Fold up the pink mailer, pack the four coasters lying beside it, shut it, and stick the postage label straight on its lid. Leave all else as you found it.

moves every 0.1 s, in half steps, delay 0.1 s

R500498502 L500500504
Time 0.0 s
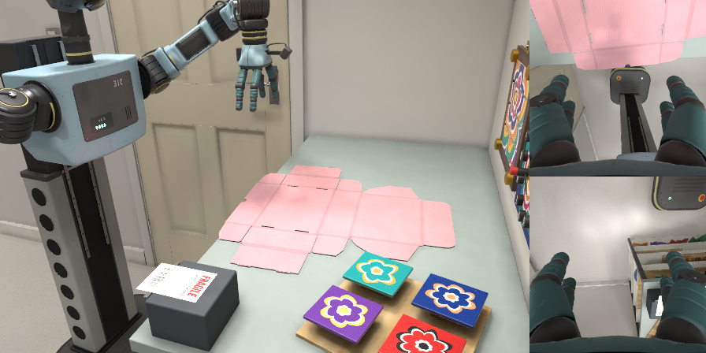C524 R377568379500600500542500591112t519434631i519566631m481566631r481434631e314529420 L492557508499600500458500409112t519566631i519434631m481434631r481566631e469515580

R500492502 L498494504
R498478504e502482498 L498480504e500482498
R498462504e500464500 L498460502e500464498
R498448504e500450500 L500446502e500450498
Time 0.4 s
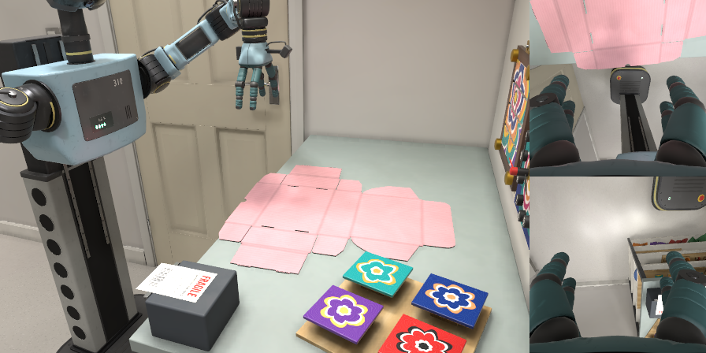C524 R377566379500600500542500591112t519434631i519566631m481566631r481434631e315529420 L492556508499600500458500409112t519566631i519434631m481434631r481566631e469514580

R498444504e502446498 L500444504e500446498
R500450502e500448498 L500452504e502448500
R500466502e500462498 L500468502e502464500
hold
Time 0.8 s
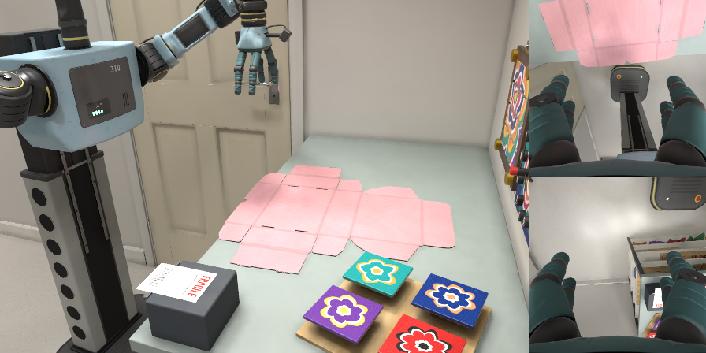C524 R377557379500600500542500591112t519434631i519566631m481566631r481434631e315520420 L492547508499600500458500409112t519566631i519434631m481434631r481566631e468506580

hold
hold
L498498504
B503496504
B510487513
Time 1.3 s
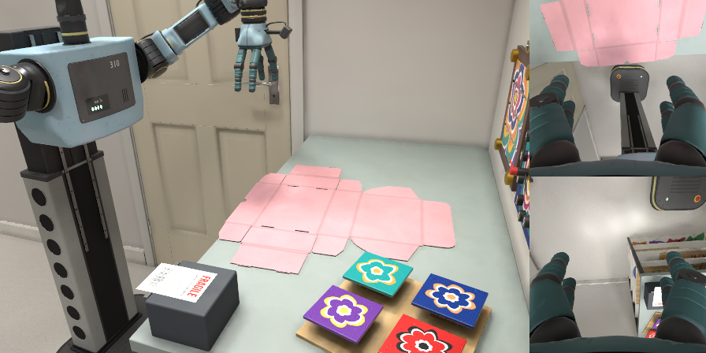C524 R377556379500600500542500591112t519434631i519566631m481566631r481434631e315518420 L492546508499600500458500409112t519566631i519434631m481434631r481566631e469503580

B518476526
B527467537
B533459545
B537454549
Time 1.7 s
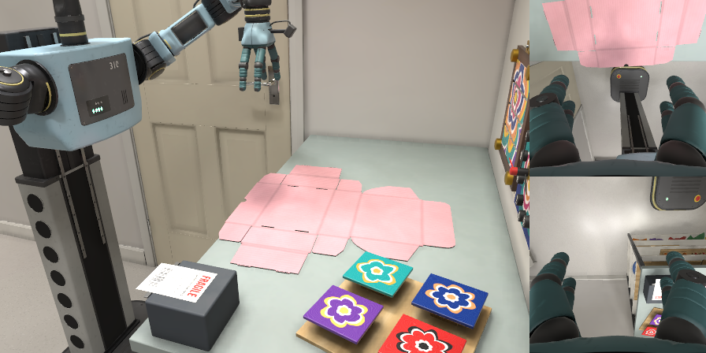C524 R390556370500600500536500593112t519434631i519566631m481566631r481434631e325518405 L495546507499600500464500407112t519566631i519434631m481434631r481566631e468503575

B539452552
B538454551
B535458547
B529465539
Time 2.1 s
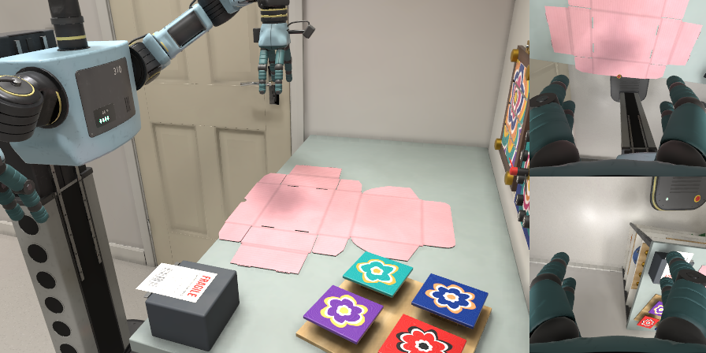C524 R421557348500600501521499598112t519434631i519566631m481566631r481434631e351518375 L505546499499600500479500402112t519566631i519434631m481434631r481566631e466503565

B522473530
B513484518
hold
hold
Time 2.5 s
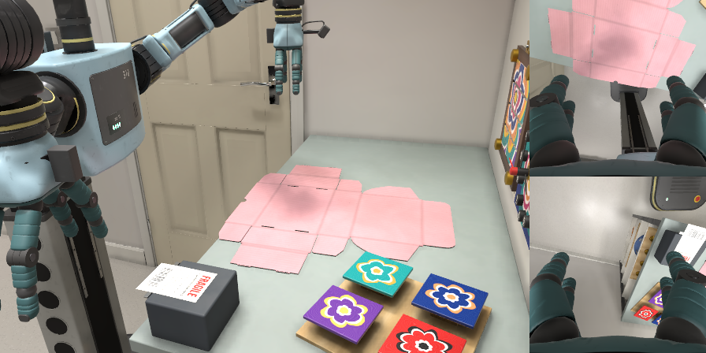C524 R443557339499600501512500599112t519434631i519566631m481566631r481434631e369518359 L511546497499600500488500401112t519566631i519434631m481434631r481566631e466503559

hold
hold
hold
hold
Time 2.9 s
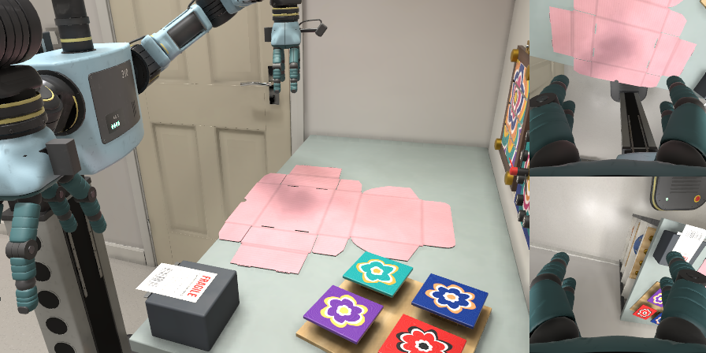C524 R441556340500600500512500599112t519434631i519566631m481566631r481434631e369518359 L510546498499600500488500401112t519566631i519434631m481434631r481566631e466503559

hold
hold
hold
R500500502
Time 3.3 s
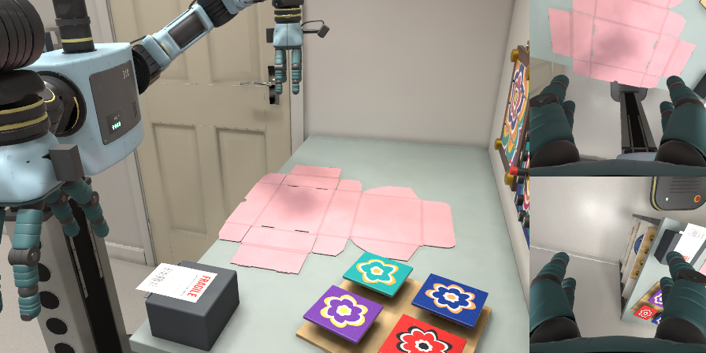C524 R442556339500600500512500599112t519434631i519566631m481566631r481434631e369518359 L511546497499600500488500401112t519566631i519434631m481434631r481566631e466503559

R508504501500504498500
R522508502498508494500
R536514506499514488500
R553518510497520484500
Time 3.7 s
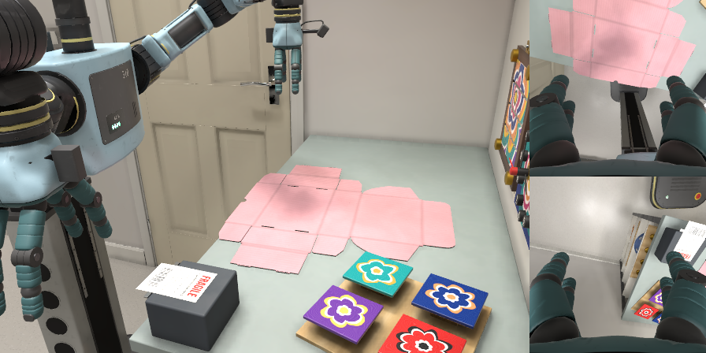C524 R443557339501600500514500599112t519434631i519566631m481566631r481434631e370518358 L511546497499600500488500401112t519566631i519434631m481434631r481566631e466503559

R571524513500526478500
R587530518502532472500 L498500502
R604534525504538466500
R618536536511544461500
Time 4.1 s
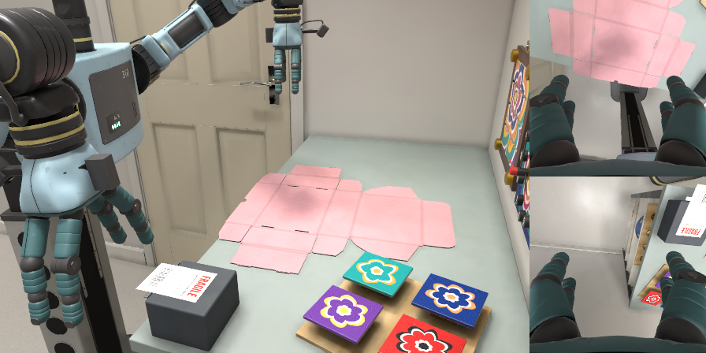C524 R455561341512599499527498596112t519434631i519566631m481566631r481434631e374520356 L511546498499600500488500401112t519566631i519434631m481434631r481566631e466503559

R631534549517548455500
R642532564528552450500
R651528581540554447500
R655520599552556443500
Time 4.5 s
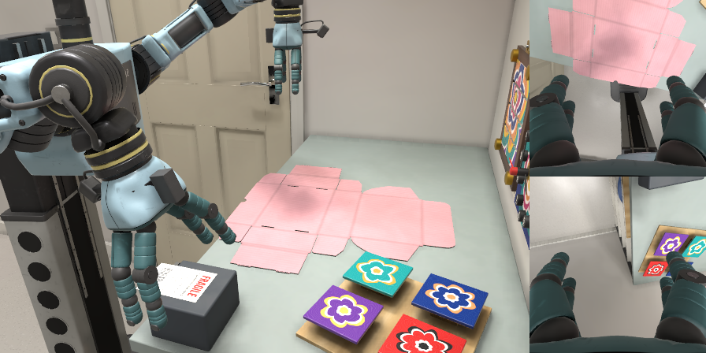C524 R476567348534594501549481585112t519434631i519566631m481566631r481434631e382525352 L511546497499600500488500401112t519566631i519434631m481434631r481566631e466503559

R658512621566556440500
R660502647581548437500
R660502672573524431500
R642508672535488426500
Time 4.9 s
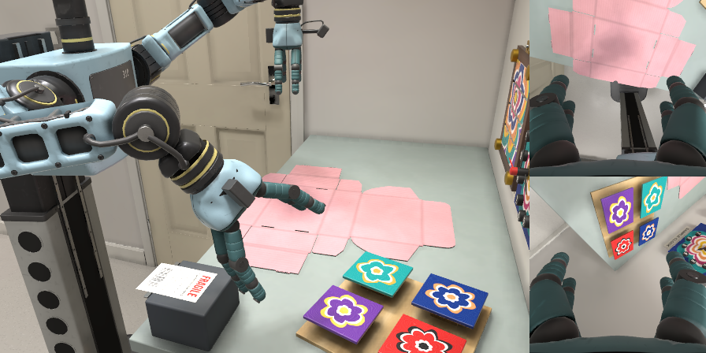C524 R504570366564576514560440553112t519434631i519566631m481566631r481434631e392534349 L511546497499600500488500401112t519566631i519434631m481434631r481566631e466503559

R615516658481458425500
R591514637441446420500
R574502623426448417500
R562484617430456413500
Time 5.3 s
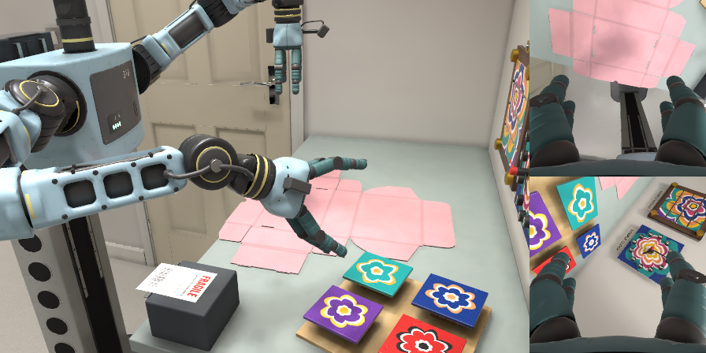C524 R526572392585544529522421557112t519434631i519566631m481566631r481434631e407547350 L511546497499600500488500401112t519566631i519434631m481434631r481566631e466503559

R548472618438460413500
R529468626446460414500e553580540
R511464637456456417500e551576546
R485454653473450424500
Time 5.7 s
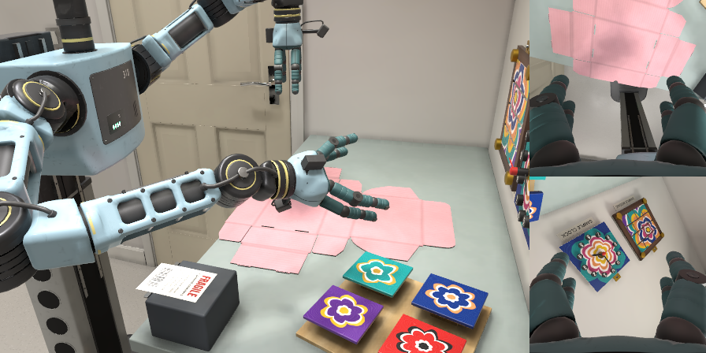C524 R536568412591513540472449581112t519434631i519566631m481566631r481434631e417561355 L511546498499600500488500401112t519566631i519434631m481434631r481566631e466503559

R461434662496442438500e544576557
R439418656519434457500e538576563
R424418639529428482500e533574566
R422438615528428504500e527572572
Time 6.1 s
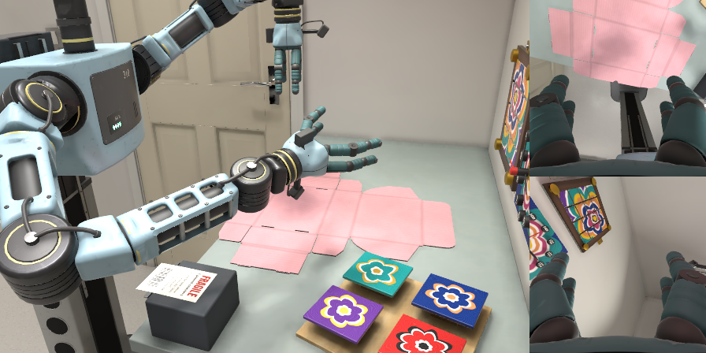C524 R531557438574483565433473569112t519434631i519566631m481566631r481434631e424573364 L511546498499600500488500401112t519566631i519434631m481434631r481566631e466503559

R430468589517436521500e521568574
R447500565505450536500e515564575
R467528542497464550500e511560575
R489552519490480561500e507554575
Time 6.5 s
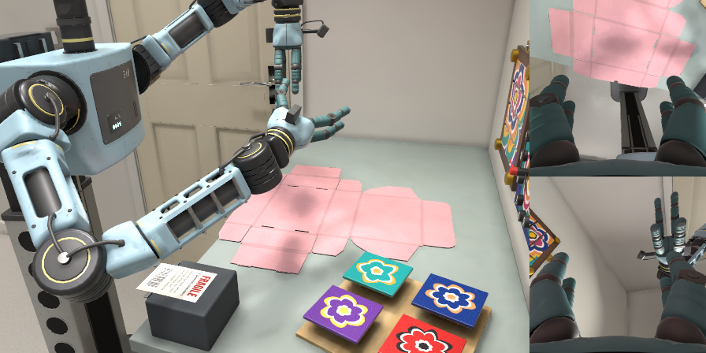C524 R519549455546478586415460536112t519434631i519566631m481566631r481434631e428584375 L511546498499600500488500401112t519566631i519434631m481434631r481566631e466503559

R506568500487494571500e503548572
R519580481487508577500e501542568
R526588466488520581500e498536564
R527592454490530582500e496532562
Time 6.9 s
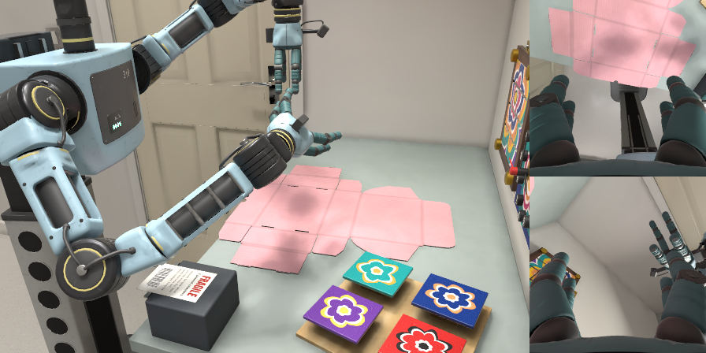C524 R518560457544500590433433532112t519434631i519566631m481566631r481434631e428593387 L511546498499600500488500401112t519566631i519434631m481434631r481566631e466503559

R526592448494538580500e494528558
R520590443497542578500e492524552
R514584443499544572500e493520548
R508576444501544566500e493514542
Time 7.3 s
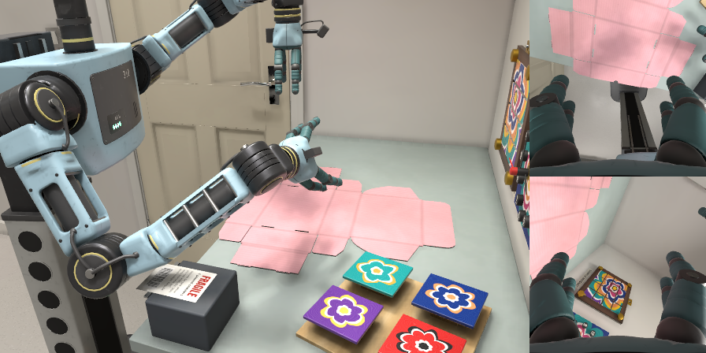C524 R523576449553526580477413544112t519434631i519566631m481566631r481434631e426598397 L511546498499600500488500401112t519566631i519434631m481434631r481566631e466503559

R502568448504540558500e493512538
R499558454503536550500e496510530
R497546462503530540500e496508524
R496534472502524530500e497506518
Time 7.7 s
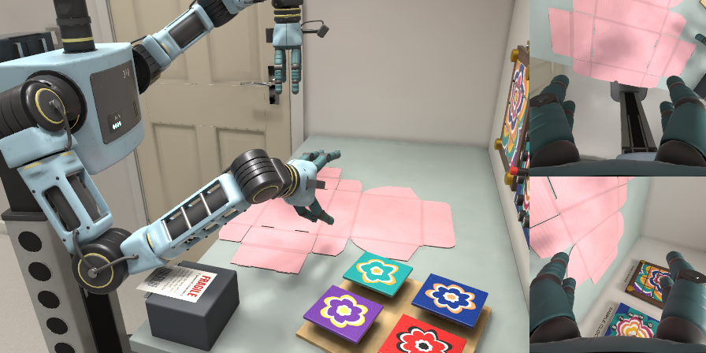C524 R524589439558545568519412543112t519434631i519566631m481566631r481434631e425600403 L511546498499600500488500401112t519566631i519434631m481434631r481566631e466503559

R495522482501518520500e497504512
Re500502506
R496504496500504504500
hold
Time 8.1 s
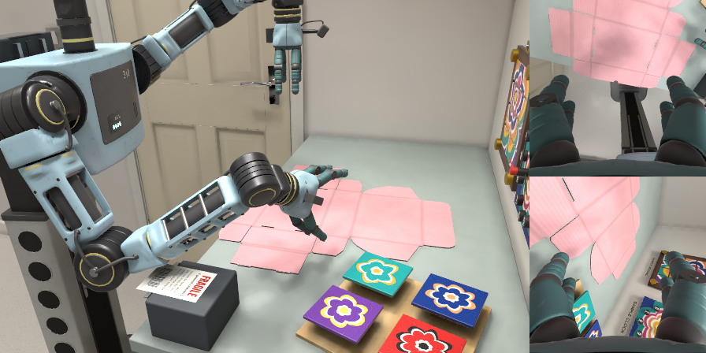C524 R524594435558553562536415538112t519434631i519566631m481566631r481434631e424601406 L511546498499600500488500401112t519566631i519434631m481434631r481566631e466503559

hold
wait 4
R496496500
hold
hold
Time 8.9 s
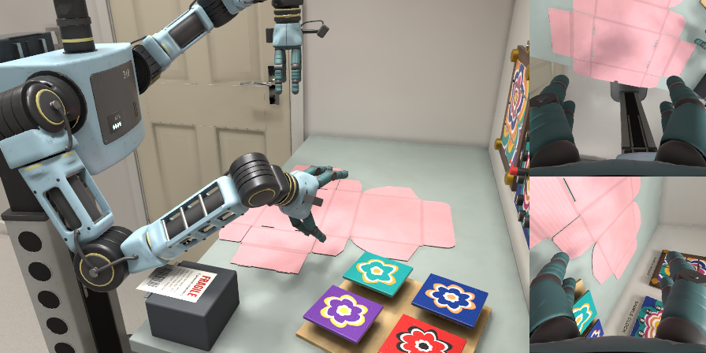C524 R524594435558553561537415538112t519434631i519566631m481566631r481434631e424601406 L511546498499600500488500401112t519566631i519434631m481434631r481566631e466503559

hold
R500502500t500502501i500497501m500497501r500503501 L509514511498502494500t500498500i500501500m500501500r500498500
R500506500t500506502i500492503m500492503r500508503 L520528523497502488500t500493502i500510503m500510503r500490503
R500508502t500503501i500496502m500496502r500504502 L528540532495502482500t500496500i500505500m500505500r500495500
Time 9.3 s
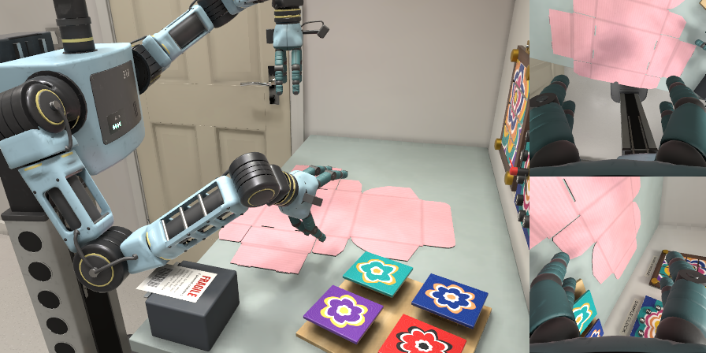C524 R524594435558553561537415538112t519435632i519565632m481565632r481435632e424601406 L512547498501600500487500401112t519565631i519435631m481435631r481565631e466504559

R500508502t500506502i500489503m500489503r500511503 L532542536493502479500t500496499i500509499m500509499r500496499
R500506500t500500499i500499500m500499500r500501500 L532542536494502477500t500498499i500501499m500501499
R498506500t500507501i500489502m500489502r500511502 L532542534494502477500t500491499i500503499m500503499r500492499
R498506498t500499499i500502499m500502499r500498499 L532544534495504480500t500495500i500504500m500504500r500495500
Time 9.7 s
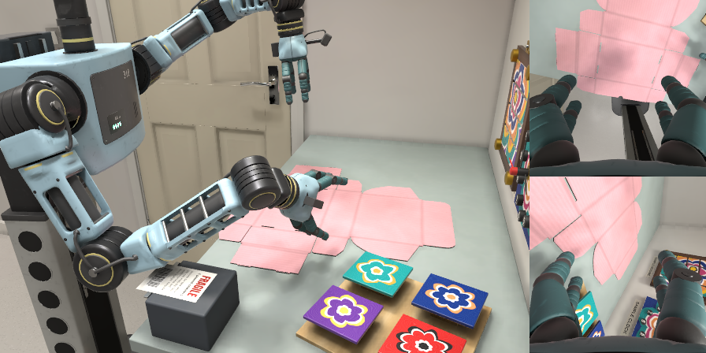C524 R524595435558553562537415538102t519440633i519557634m481557634r481443634e424601406 L517554504512599496486498401100t519559631i519442631m481442631r481559631e465507566

R498508500t500508501i500489501m500489501r500511501 L532544534495504480500t500495500i500510500m500510500r500495500
R500508500t500498499i500505498m500505498r500495498 L532544534495502480500t500495500i500504500m500504500r500495500
R500508500t500506501i500492501m500492501r500508501 L532544534493502479500t500495500i500509500m500509500r500490500
R500508500t500497499i500506498m500506498r500494498 L530544534493502479500t500495500i500504500m500504500r500495500
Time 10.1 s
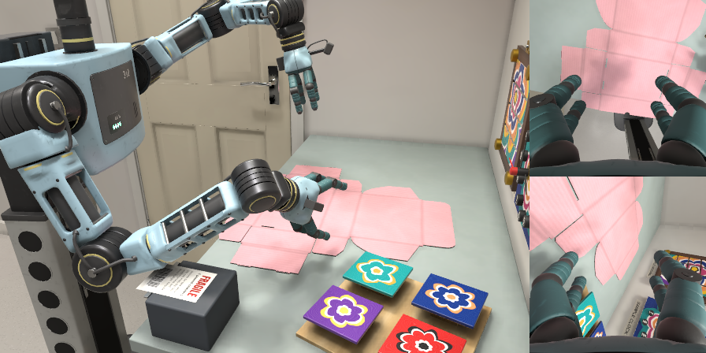C524 R524597435558553561537415538094t519444633i519553634m481553634r481447634e423602406 L524562510524597493484497401086t519551631i519449631m481449631r481552631e463512573

R498508498t500505500i500493500m500493500r500507500 L532544534493504479500t500495500i500509500m500509500r500495500
R498508498t500497499i500505498m500505498r500495498 L532544534496504478500t500495500i500504500m500504500r500495500
R498506498t500506501i500491501m500492501r500509501 L532544534496502478500t500490500i500509500m500509500r500489500e484524529
R500506500t500499499i500503499m500503499r500497499 L532544534496502478500t500493500i500509500m500509500r500489500e482522529
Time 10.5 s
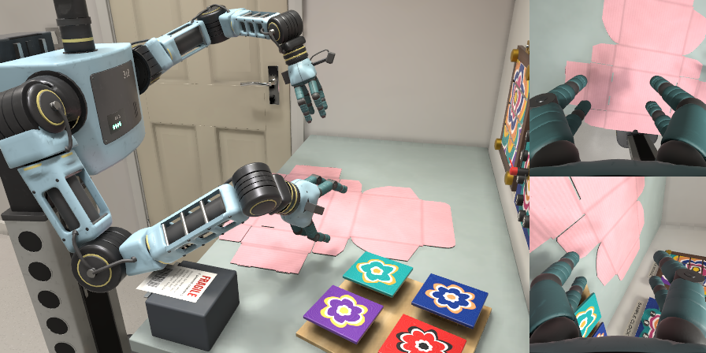C524 R524598435558553561537415538091t519445633i519552634m481552634r481448633e423602406 L530570516535593489482495402072t519545631i519456631m481456631r481545631e461517579

R500506500t500506500i500492500m500492500r500508500 L530542534493502479500t500485499i500522497m500522497r500478498
R500508500t500498499i500503499m500503499r500497499 L530544534493504479500t500495500i500504500m500504500r500495500
R500508500t500505500i500491500m500491500r500509500 L532544534493502479500t500495500i500505500m500505500r500495500
R500508498t500498499i500504498m500504498r500496498 L532544534493502479500t500498500i500503500m500503500r500497500
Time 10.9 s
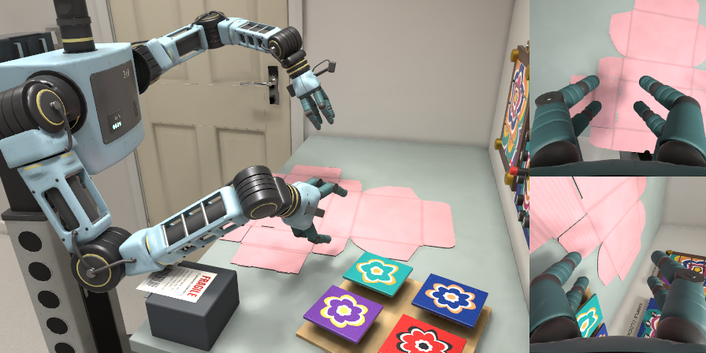C524 R525600435558553561537415538085t519448632i519549633m481549633r481451633e423602406 L535577522545588486480494402047t519533631i519470631m481470631r481530631e458521584

R498506498t500503500i500497500m500497500r500503500 L532544532496502478500t500492499i500513498m500513498r500488498
R498506498t500496499i500508498m500507498r500492498 L532544534496504478500t500495500i500504500m500504500r500496500
R498508498t500497499i500504498m500504498r500496498 L532544534496504478500t500496501i500504501m500504501r500496501
R500508500t500498499i500505498m500505498r500495498 L532544534493502479500t500496501i500501501m500501501r500499501
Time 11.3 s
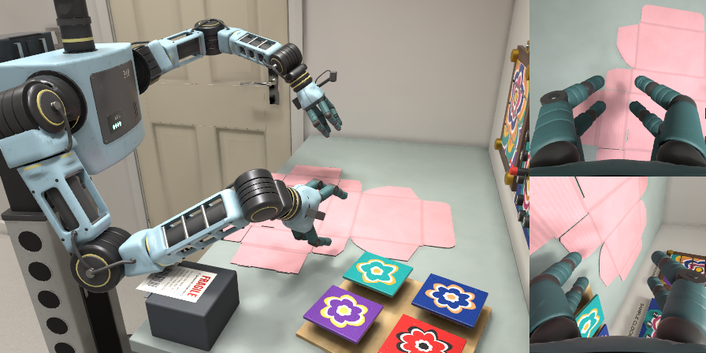C524 R525601435558553561537415538086t519448632i519550632m481550632r481450632e422602406 L542585527555581482478494403035t519527631i519476630m481476630r481524630e455526587

R500508500i500502499m500502499r500498499 L532544532493502479500t500496500i500504500m500504500r500496500
R500506500t500505501i500494501m500494501r500506501 L532544532493502479500t500495500i500505500m500505500r500495500
R498506498t500502500i500498500m500498500r500502500 L532544534495502480500t500495500i500505500m500505500r500495500
R498508498t500504501i500493501m500493501r500507501 L532544532495502480500t500495500i500505500m500505500r500495500
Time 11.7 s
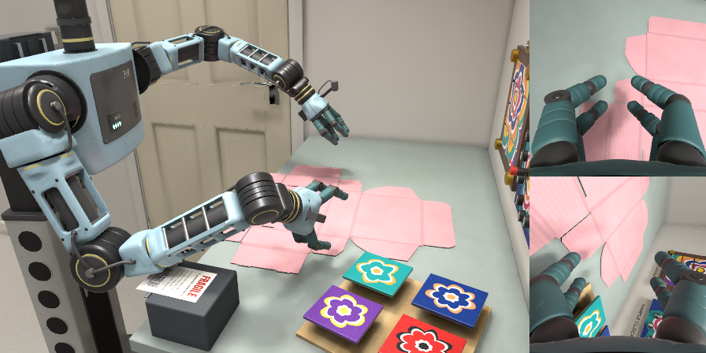C524 R525602435558553561537415538085t519449632i519550632m481550632r481450632e422602406 L548592533564574479476493403026t519522631i519480631m481480631r481520631e453531589

R498508498t500501499i500500499m500500499r500500499 L530546530495502480500t500495500i500505500m500505500r500495500
R498510498t500503500i500495500m500495500r500505500 L526552524495502484500t500495500i500504500m500504500r500496500
R498510498t500500499i500501499m500501499r500499499 L521558513497502488500t500497499i500504499m500504499r500496499
R498510498m500501500r500499500 L516566505t500492497i500512495m500512495r500488495e521526483
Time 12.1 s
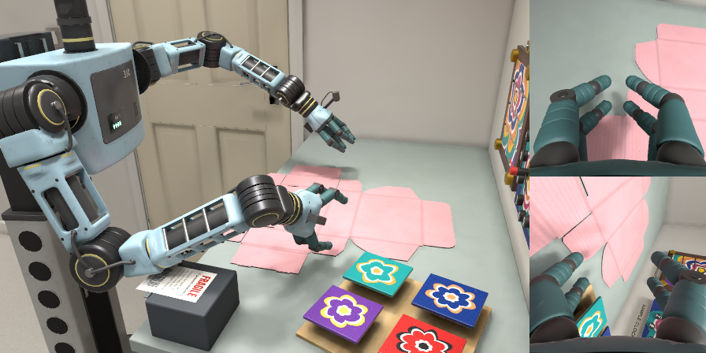C524 R526604435559553561537415539079t519452631i519547631m481547631r481453631e422602406 L553601538571566476474493404015t519516631i519485631m481485631r481515631e453536590

R498510498500500500500i500502500 L510568497t500499500i500501500m500501500r500499500e523526480
L504548496t500496499i500506498m500506498r500495498
L500526496t500493498i500510496m500510496r500490496
L500508496t500501501i500496502m500496502r500504502
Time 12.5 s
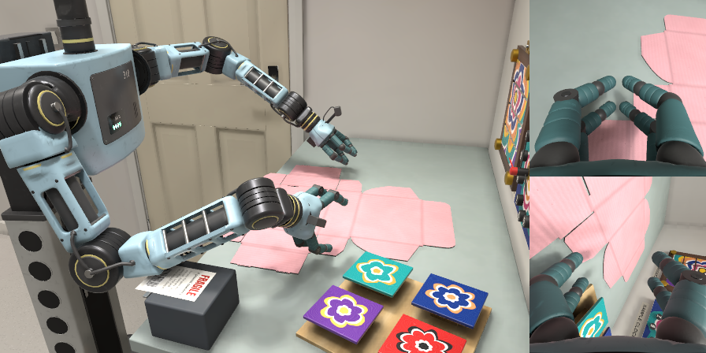C524 R525605435559553561536415539082t519451631i519549631m481548631r481452631e422603406 L555611539572564475473493404004t519512630i519491629m481491629r481509629e457540587

hold
L500498496
hold
hold
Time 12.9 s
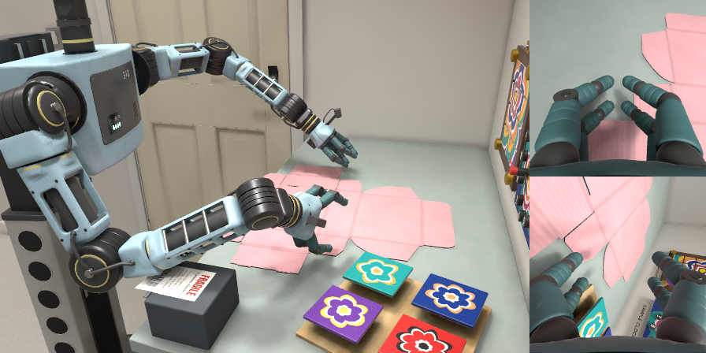C524 R526605435559553561536415539082t519451631i519549631m481549631r481451631e422603406 L555611539572564476474493404010t519513631i519487631m481487631r481513631e457541587

hold
L498494494
hold
hold
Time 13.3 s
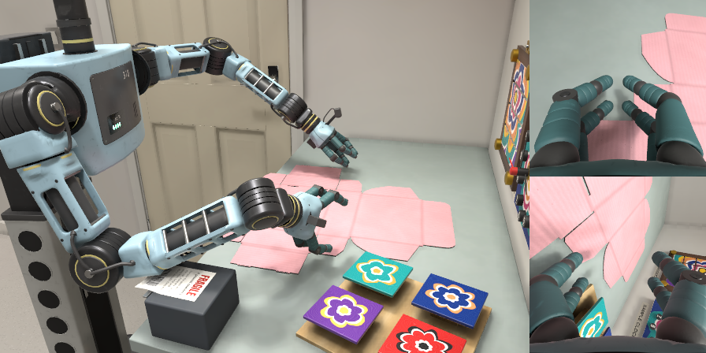C524 R526605435559553561536415539082t519451631i519549631m481549631r481451631e422603406 L555611538572564476474493404011t519514631i519486631m481486631r481514631e457540587

hold
hold
Le496510502
Le492524505
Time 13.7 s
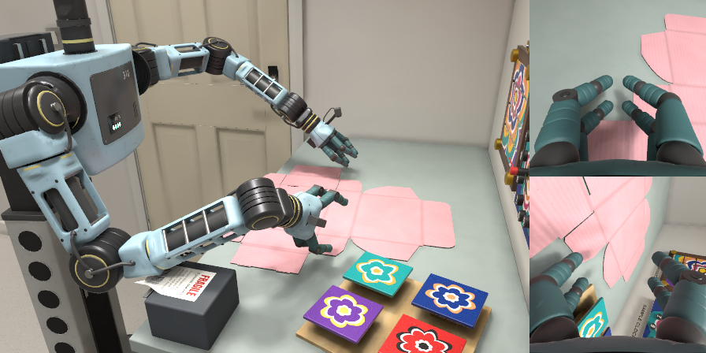C524 R526605435559553561536415539082t519451631i519549631m481549631r481451631e422603406 L555611538573564476474493404011t519514631i519486631m481486631r481514631e457540587

Le487538507
L498498498e485546507
Le481550507
Le482552505
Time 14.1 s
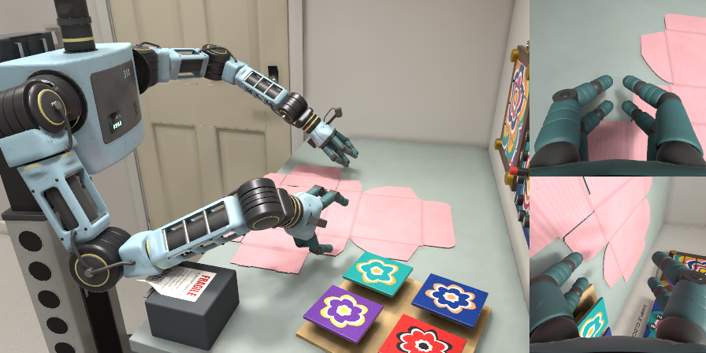C524 R526605435559553561536415539082t519451631i519549631m481549631r481451631e422602406 L555611538572565476474493404011t519514631i519486631m481486631r481514631e455545588

Le482550503
L498498500500500498500e480554501
Le484556495
Le480560493
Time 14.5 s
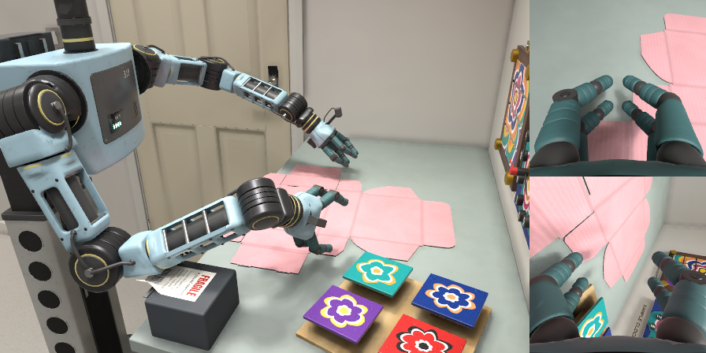C524 R526605435559553561536415539082t519451631i519549631m481549631r481451631e422602406 L555611538572565475473493404011t519514631i519486631m481486631r481514631e452554589

Le481558491
R498510498 L498504498e483560485
R498526498 L500520500e489552483
R500542498 L502536498e495540482
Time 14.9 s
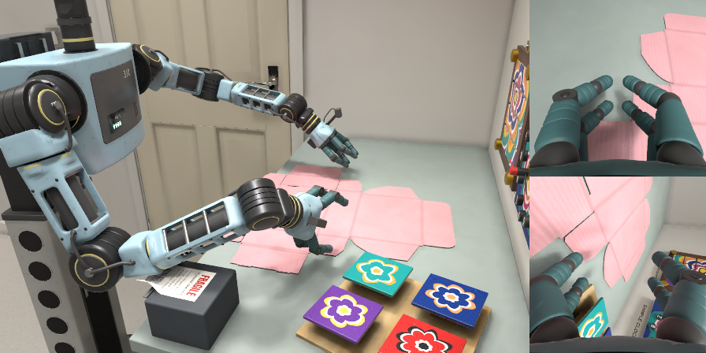C524 R526605435559553561536415539082t519451631i519549631m481549631r481451631e422602406 L555612538572564475473493404011t519514631i519486631m481486631r481514631e449563587

R498546498 L502540498
R502500494500500500500 L500492496
L498474494500500500500
R500502496
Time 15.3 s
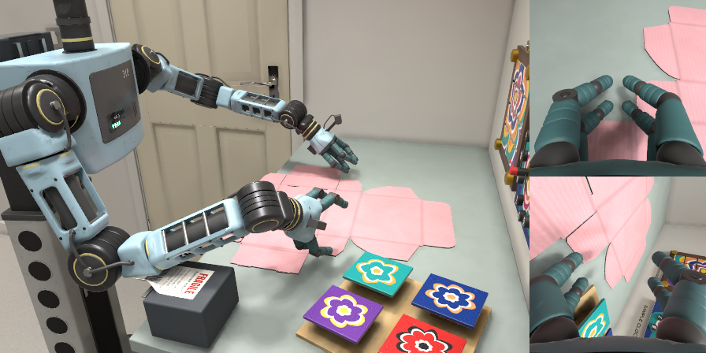C524 R526606435559553561536415539082t519451631i519549631m481549631r481451631e421602406 L556615538573564475473493404011t519514631i519486631m481486631r481514631e448568585

L498492496
hold
R498496496
R498490496
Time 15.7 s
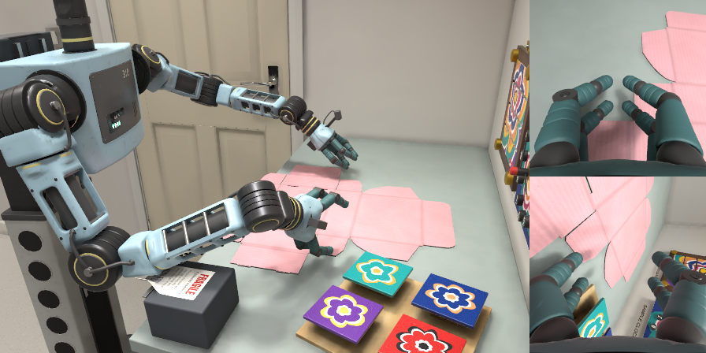C524 R526606435559553561536415539082t519451631i519549631m481549631r481451631e422602406 L555613538572564475473493404011t519514631i519486631m481486631r481514631e448567586

R498484496
R496482498
hold
hold
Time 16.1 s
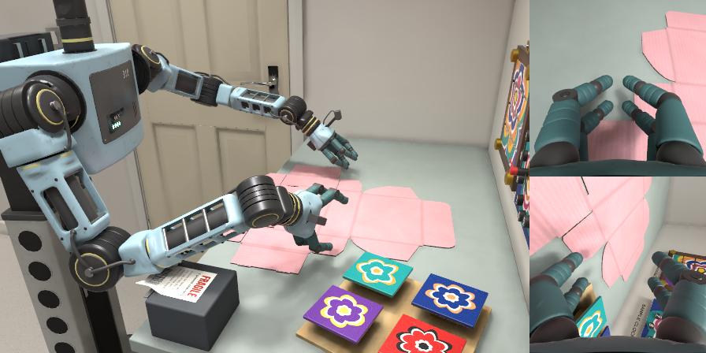C524 R526603435559553561536415539082t519451631i519549631m481549631r481451631e422602406 L555613538572564475473493404011t519514631i519486631m481486631r481514631e448567586

hold
hold
R498498498 L498498498
R498488498e500488500 L498488498e500488500
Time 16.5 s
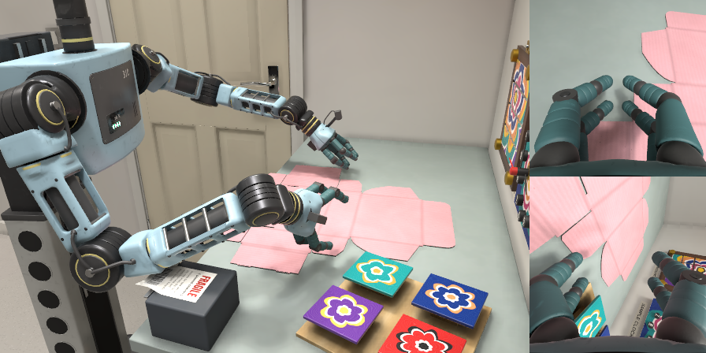C524 R526603435559553561536415539082t519451631i519549631m481549631r481451631e422602406 L555613538572564475473493404011t519514631i519486631m481486631r481514631e448567586

R498472498e500472500 L498470498e500472498
R498454498e502454500 L498452498e502456498
R496442500e502446500 L496442500e502446498
R496442500e502444500 L496442500e502446498
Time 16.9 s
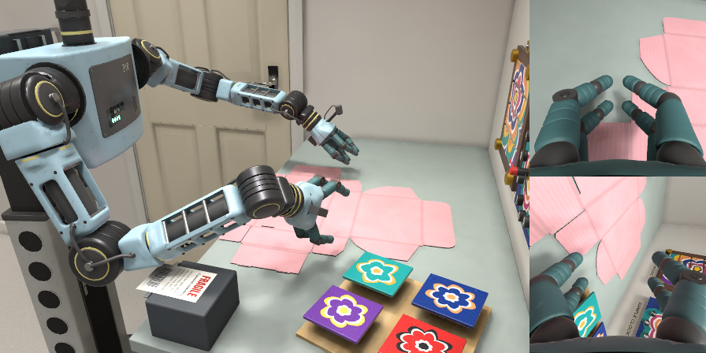C524 R526598435559553561536415539082t519451631i519549631m481549631r481451631e422598406 L556608538572564475473493404011t519514631i519486631m481486631r481514631e448563586

R498452500e500448500 L496452500e502452496
L498470498e502470496
R498488498
L498496498
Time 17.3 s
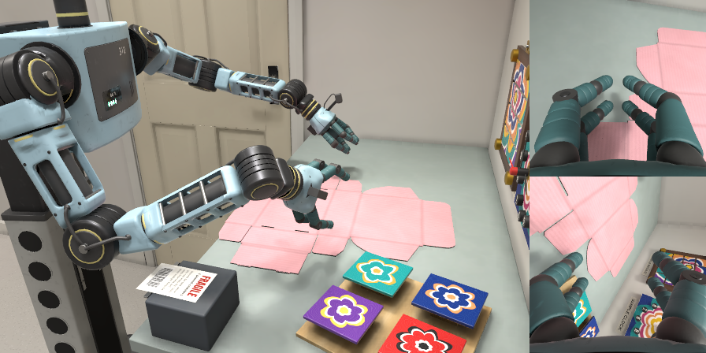C524 R526591435559553561536415539082t519451631i519549631m481549631r481451631e422590406 L555601538572564475473493404011t519514631i519486631m481486631r481514631e448555586

hold
R498498500
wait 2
Re499496482
Re496488442
Re495474403
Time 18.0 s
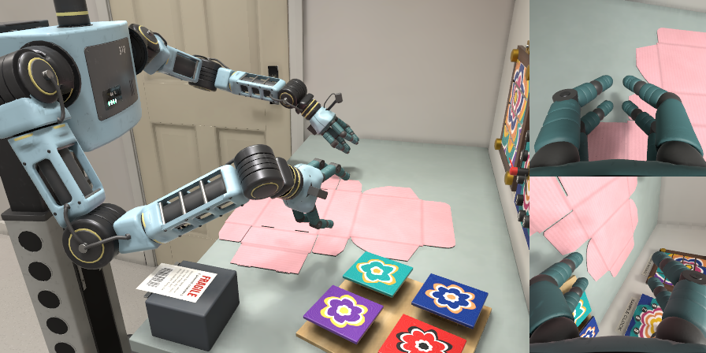C524 R526590435559553561536415539082t519451631i519549631m481549631r481451631e422589405 L555601538572564475473493404011t519514631i519486631m481486631r481514631e448555586

Re496458383
Re500444380
R496500498e504434386
Re509426394
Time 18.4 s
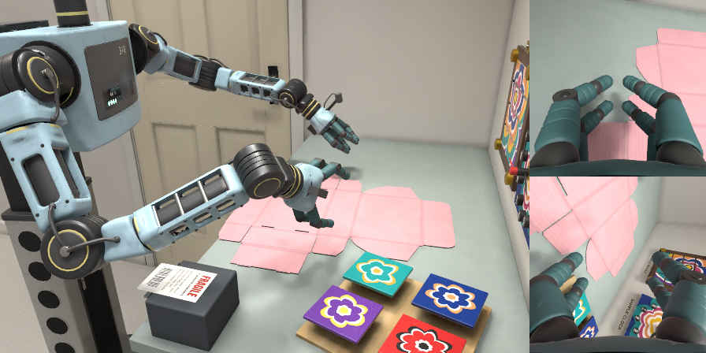C524 R526590435559553561536415539082t519451631i519549631m481549631r481451631e421584388 L555600538572564475473493404011t519514631i519486631m481486631r481514631e448554586

Re515418407
Re518414417
R496500496e516428439
Re510454465
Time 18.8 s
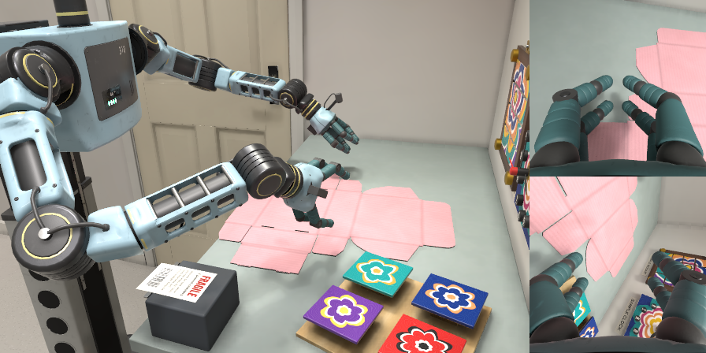C524 R526590435559553561536415539082t519451631i519549631m481549631r481451631e423571372 L555600538572564475473493404011t519514631i519486631m481486631r481514631e448554586

hold
R498498498
hold
hold
